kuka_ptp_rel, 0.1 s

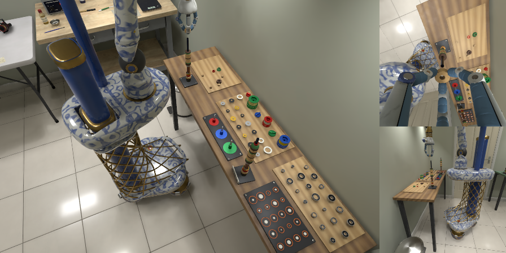R joints 34 2 44 113 -1 66 75, 408 61 1130, -1 1 -100, 43 -90 -1, 25, tips 0 -21 146, 17 10 146, -19 10 146. Torso joints 588. Base. Camera -251 -774 1760, 37 46 -81, 77 -63 -1

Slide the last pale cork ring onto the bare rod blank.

PTP_REL {A1 -0.27, A2 0.54, A3 -0.04, A4 1.09, A5 -0.46, A6 -1.49, A7 0.48}
GRIP(10.6)
